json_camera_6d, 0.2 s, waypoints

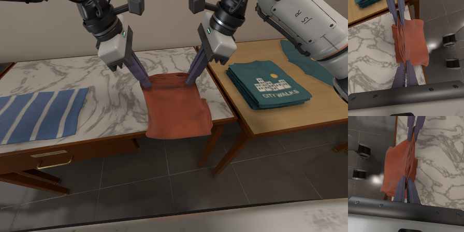R 52 -121 438, -34 49 80, -11 -87 48, 7. L -87 -110 428, 31 43 85, 10 87 -48, 6. Base. Head -5 52. Camera 635, 0 -62 -79
{"right": {"position": [0.052, -0.121, 0.438], "rotation": [-0.935, -0.074, -0.348, -0.110, -0.870, 0.481], "gripper": 0.007}, "left": {"position": [-0.087, -0.110, 0.428], "rotation": [0.946, -0.235, -0.221, 0.104, 0.870, -0.481], "gripper": 0.006}, "base": [0.000, 0.000, 0.000], "head": [-0.088, 0.906]}

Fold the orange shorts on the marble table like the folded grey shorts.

{"right": {"position": [0.050, -0.127, 0.462], "rotation": [-0.936, -0.082, -0.343, -0.103, -0.866, 0.488], "gripper": 0.004}, "left": {"position": [-0.090, -0.116, 0.452], "rotation": [0.947, -0.235, -0.221, 0.105, 0.871, -0.479], "gripper": 0.004}, "base": [0.000, 0.000, 0.000], "head": [-0.090, 0.906]}
